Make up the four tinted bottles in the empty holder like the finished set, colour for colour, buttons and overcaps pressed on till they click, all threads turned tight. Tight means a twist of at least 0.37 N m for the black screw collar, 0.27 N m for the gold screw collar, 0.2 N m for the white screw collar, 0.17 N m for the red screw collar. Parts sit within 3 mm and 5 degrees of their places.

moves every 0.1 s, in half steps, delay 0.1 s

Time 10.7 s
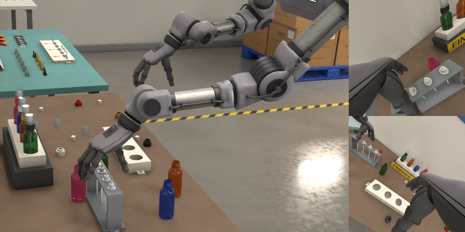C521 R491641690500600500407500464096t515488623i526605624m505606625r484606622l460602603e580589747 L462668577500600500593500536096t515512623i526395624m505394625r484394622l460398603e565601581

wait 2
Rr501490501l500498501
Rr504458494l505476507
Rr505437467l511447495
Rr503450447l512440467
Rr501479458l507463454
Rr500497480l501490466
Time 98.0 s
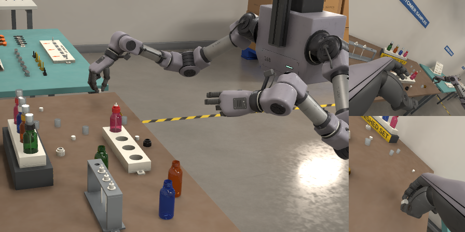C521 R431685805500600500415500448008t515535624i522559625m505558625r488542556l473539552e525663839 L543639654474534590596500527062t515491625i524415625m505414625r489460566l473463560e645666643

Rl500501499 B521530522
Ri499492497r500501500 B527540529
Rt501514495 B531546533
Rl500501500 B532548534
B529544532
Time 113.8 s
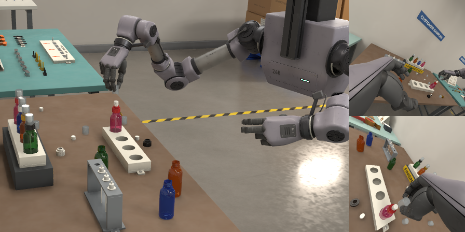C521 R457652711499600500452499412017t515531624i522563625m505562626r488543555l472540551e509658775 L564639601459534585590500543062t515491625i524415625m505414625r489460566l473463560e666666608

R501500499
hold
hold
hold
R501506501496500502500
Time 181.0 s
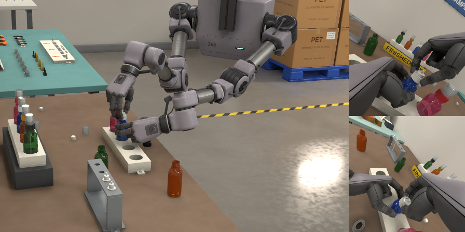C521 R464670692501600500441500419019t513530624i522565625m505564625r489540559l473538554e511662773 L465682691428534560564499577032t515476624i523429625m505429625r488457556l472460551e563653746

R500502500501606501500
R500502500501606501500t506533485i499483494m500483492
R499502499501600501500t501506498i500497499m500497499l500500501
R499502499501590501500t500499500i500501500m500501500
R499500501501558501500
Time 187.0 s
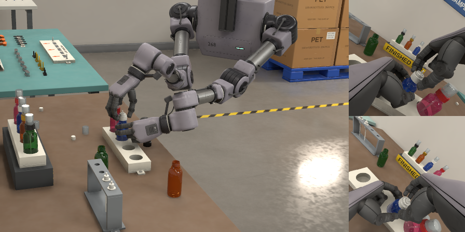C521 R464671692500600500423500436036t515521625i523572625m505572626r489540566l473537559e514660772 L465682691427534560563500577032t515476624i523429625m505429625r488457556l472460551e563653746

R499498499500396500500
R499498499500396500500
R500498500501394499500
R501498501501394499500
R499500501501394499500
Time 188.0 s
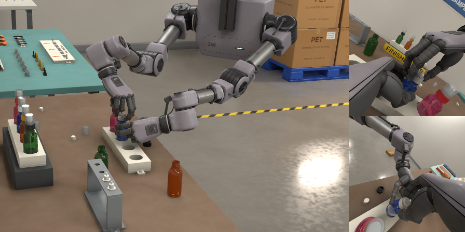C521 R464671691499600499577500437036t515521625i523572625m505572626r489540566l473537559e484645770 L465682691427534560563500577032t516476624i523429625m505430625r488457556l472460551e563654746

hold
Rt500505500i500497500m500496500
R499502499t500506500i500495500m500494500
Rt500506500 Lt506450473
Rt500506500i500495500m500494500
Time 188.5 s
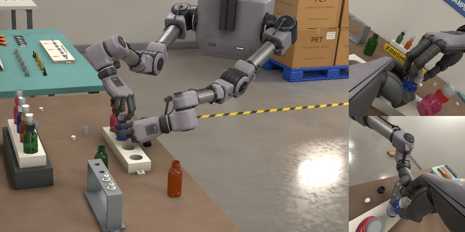C521 R464671692500600500578500437029t515525625i522569625m505569626r489540566l473537559e483644770 L465682691427534560563500577032t516476624i523429625m505430625r488457556l472460551e563653746

Rt500505500i500495500m500494500
Rt500500499i500500499m500494500
Rt500512497i500495499m500495498
R499500501500506500500t503533487i499485495m500486493r500501498l500500498
R500500500500532500500t505542480i498480493m500482490r500500497
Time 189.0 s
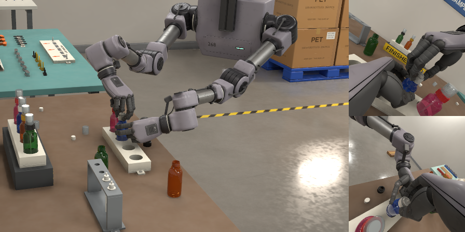C521 R464671691500600500578500437023t515527625i522567625m505563626r489540566l473537559e483644770 L465682691427534560563500577032t515476624i523429625m505430625r488457556l472460551e563653746

R500500500500560500500t505539481r500500497l500500497
R500500500500574500500i498479493m500481490r500500497
R500500500500576500500t506542478i498476491m500478488r500500497l500500498
R500500497500576500500t507546473i498473489m500476486r500500497l500500498
R500500497500576500500t508550469i498471488m500473485r500501497l500500498
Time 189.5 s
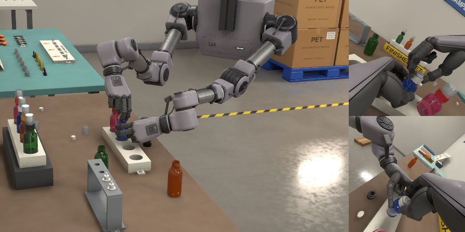C521 R464671692500600500536500407019t515531624i522566625m505564625r489540561l473537556e491657774 L465682691427534560563500577031t515476624i523429625m505430625r488457556l472460551e563653746

R499500499499576501500r500501497l500501498
R499500499500576503500l500501498
R499500499501574501500t510550468r500501498l500501498
R499500499501570501500
R499500499500544503500
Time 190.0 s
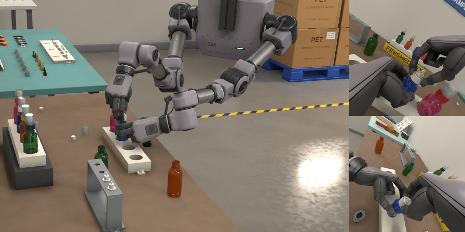C521 R464671692501600500465500406019t512530624i522565625m505563625r488541557l473538552e506663775 L465682691427534560563499577031t515476624i523429625m505429625r488457556l472460551e563653746

Rt512550468r500501499l500501499
R499500499501502501500
hold
R499500499500504500500
R499500499500522500500
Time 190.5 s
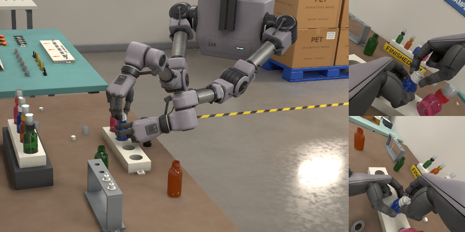C521 R464671692500600500447500415019t515531624i522565625m505563625r488543555l472540551e510663774 L465682691427534560563500577031t515476624i523429625m505430625r488457556l472460551e563653746

R498500496501542501500
R500500494501552501500
R500498497501552501500
R499498499501532501500
R497500500499512501500
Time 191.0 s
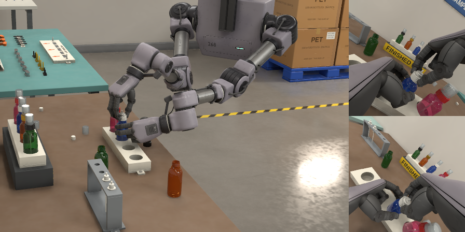C521 R464671691500600500420500440019t513530624i522565625m505563626r488543555l472540551e514660772 L465682691428534560564499577031t515476624i523429625m505429625r488457556l472460551e563653746

R497500500
R499500499501500501500
Lt507451475
R497500497503504500500t514551468m500473484l500501500
R497500500501524499500
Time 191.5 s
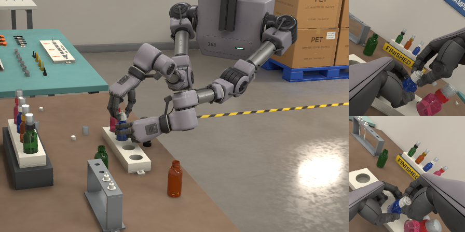C521 R464671691500600499417499444019t511530624i522564625m505564626r488543555l472540551e515659771 L465681691428534560564500577031t515476624i523429625m505429625r488457556l472460551e563653746

R497500500500544500500
R499500499501554501500
R499500499501552501500t516551467
R496498499501534501500
R497498500
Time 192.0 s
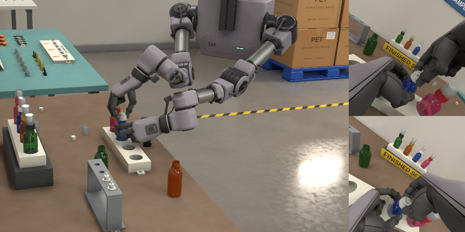C521 R464671691500600499402500479018t509531624i522564625m505563625r488543555l472540551e515653768 L465681691428534560564500577032t515476624i523428625m505429626r488457556l472460551e563653745

hold
Rt519551467
R499500499500506500500
R499500499500522500500
R497500500501536499500t520551466i498473487
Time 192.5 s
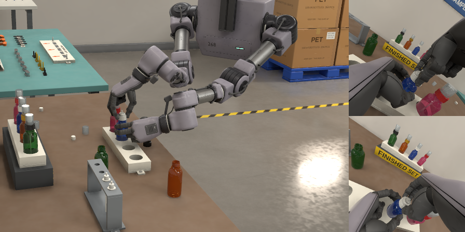C521 R464671691500600499402499483018t509530624i522564625m505563625r488543555l472540551e515653767 L465681691428534561564500577033t515476624i523428626m505428626r488457556l472460551e563652745

R497498500503528500500 Li497532487m500530485
R497498500501514501500
hold
hold
Rt517543478i498479492m500480489 Lt507462484i498525491m500524489
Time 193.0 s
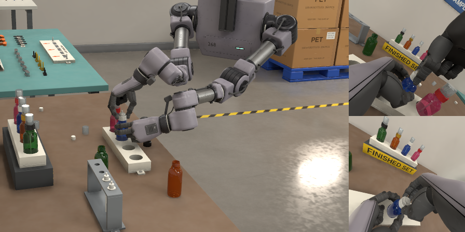C521 R464671691499600499400499499018t511530624i522564625m505563625r488543555l472540551e514649765 L465681691428534561565499576033t514475624i523428626m505428626r488457556l472460551e563652745

Rt506516496i499493498m500493497 Lt502486497i499509498m500509497
Rt499500500i500501500m500501500 Lt500501500i500500501m500501500
R497500500501502499500t499500500 Li500501500m500500499
Rt501500499m500501500 Lt499501500i500500499m500500499
Rt501500499i500501500m500501500 Lm500500499
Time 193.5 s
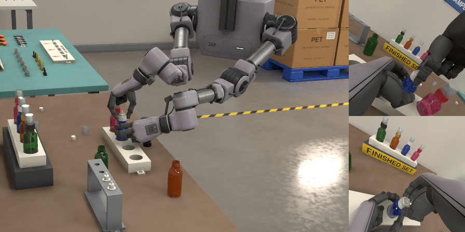C521 R464671691500600499400500500022t509527624i522565625m505564625r488543555l472540551e513648765 L466682691428534560564500577037t514477624i523425626m505425627r488457556l472460551e563653745

Rt502499499i500503500m500504500 Lt500502499i500498499m500498500
Rt503494500i501507500m500507500r500499503l500499502 Lt500507500i501495500m500495500r500501503l500501502
Rt505492500i501509500m500509500r500499505l501498505 Lt501510500i501491500m500491499r500502506l500501504
Rt504495500i501506500m500505500r500499506l501498506 Lt501510500i501490500m500491499r500503507l500501505
Rt502499500i500501500r500499506l500498505 Lt501509501i501491500m500492500r500501506l500501505
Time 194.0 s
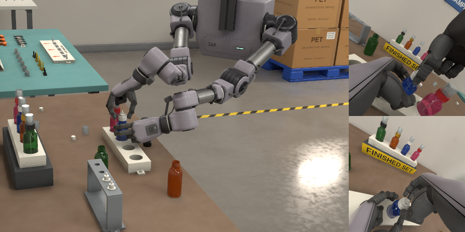C521 R464671691500600500400500500035t513521624i523572625m505570625r488542558l472539553e513648765 L466682691427534560563500577049t514484624i524419625m505420626r488459559l472461552e563653746

Rr500499505l500499503 Lt500505500i500496500m500497500r500500504l500501504
Rt500502501i500498500r500499504l500500502 Lt500502500i500500501l500501503
Li500502500m500502500l500501502
Rl500500501 Li500503500r500500501
Lm500501500
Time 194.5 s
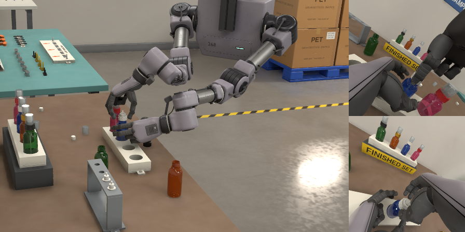C521 R464671691500600500400500500036t515521625i523573625m505573625r489540566l473538559e513648765 L465682691427534560563500577063t515491624i524413626m505414625r489460565l473462559e563653746

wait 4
R500498500 L501500499
R500490500 L508496494
R500476500t500503500i500498500m500498500 L518490487
R494458503t500505499 L532480478
R483444509t501517496i499492499m500492498r500500498l500500499 L547472473
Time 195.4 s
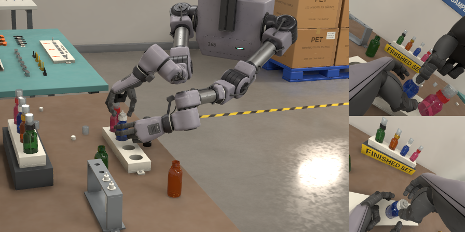C521 R464668692500600500400500500033t515523625i523571625m505572625r489540566l473538559e513647765 L468680689427534560563500577062t515492624i524414626m505415625r489460566l473463559e564654746

R463444525500502497500t500501500i500498500m500498500r500499500l500500501 L566468479
R442454539501502496500t500496501r500500501l500500501 L579466491
R426474554501500496500r500500501 L586462504
R415492563501500496500 L595460509
R415508566500502497500 L601460512
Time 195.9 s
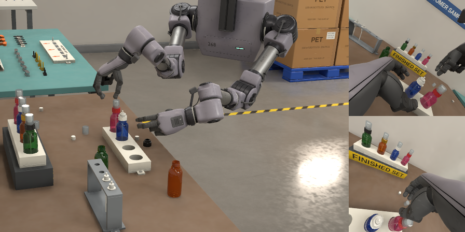C521 R449656701503600500400503501029t515525624i522569625m505569625r489540566l473538560e505646765 L488670686427535559563500578062t515492624i524414626m505415625r489460566l473463559e573666748

R416512567500500497500l500500499 L602460513
R419516570500500497500 L600460513
R418518571 L600458513
R422522569499500499500 L598458512
R422526572 L604458512
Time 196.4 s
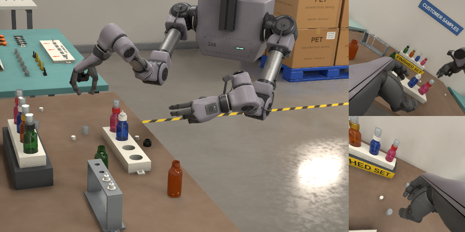C521 R426660720505600499400505502029t515524625i522569625m505569625r489540566l473538559e488655774 L516659689427535559563500578062t515492624i524414626m505415625r489460566l473463559e589677751

R425528575499498501500 L602460510
R425530575 L602458510
R426534574500496503500 L602458510
R429536573 L602458510
R435540573500496503500 L599460510
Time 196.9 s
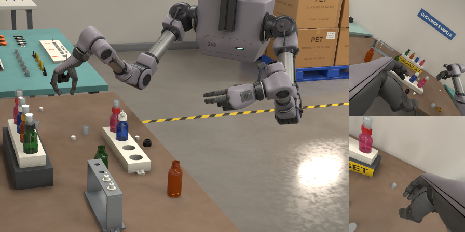C521 R406669740505600499400505499029t515524625i522569625m505569625r489540566l473538559e471665791 L544648693427535559563500578062t515492624i524414626m505415625r489460566l473463559e619680746

R432542573500496503500 L597460510
R435546573500494503500 L581466510
R435550573500494503500 L564474507
R438552570502494504500 L537486504
R442552566502494504500 L516494501
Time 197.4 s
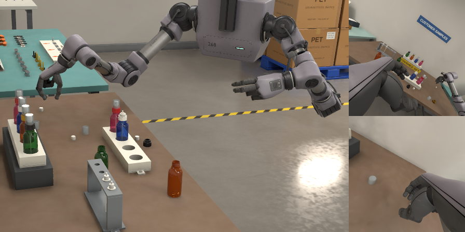C521 R388681760503600499400503494029t515524625i522569625m505569625r489540566l473538559e458670816 L566639695427535559563500578062t515492624i524414626m505415625r489460566l473463559e653668745

R450548557500494503500
R461540545500494503500
R476528529500496503500
R487518517
R493508507
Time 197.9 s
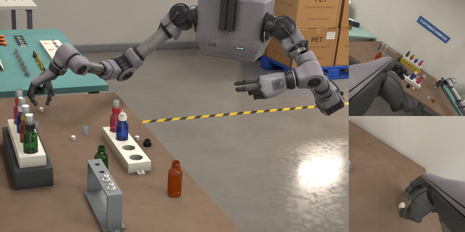C521 R377692772500600500401500489029t515524625i522569625m505569625r489540566l473538559e452670835 L567639695427534560563500577062t515492624i524414626m505415625r489460566l473463559e656666745

hold
hold
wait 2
R500508500
R500516500t500502500i500499500m500499500
R501522501t500506500i500495500m500495500
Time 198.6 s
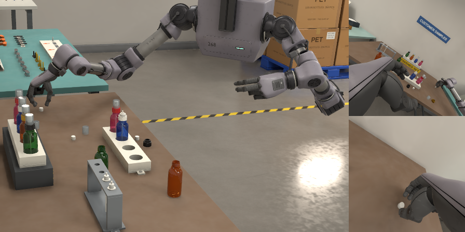C521 R376693773500600500401500489029t515524625i522569625m505569625r489540566l473538559e451670836 L567639695427534560563500577062t515492624i524414626m505415625r489460566l473463559e656666745

R500522500
R500514500t500505500i500495500m500495500
Rt500505500i500495500m500495500
R500500500t500505500i500495500m500495500
Rt500505500i500495500m500495500
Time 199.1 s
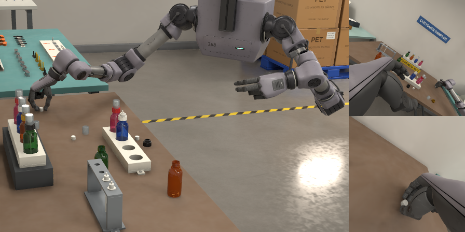C521 R376697773500600500401500489016t515531625i522563625m505562625r489540566l473538559e453671836 L567639695427534560563500577062t515492624i524414626m505415625r489460566l473463559e656666745

Rt500505500i499495500m500495500
Rt500500499i500500499m500497500
Rt501507498i500497499m500498499
R500500500t501513496i500495498m500496498r500500497l500500498
R500492500t502515495i499493498m500496497
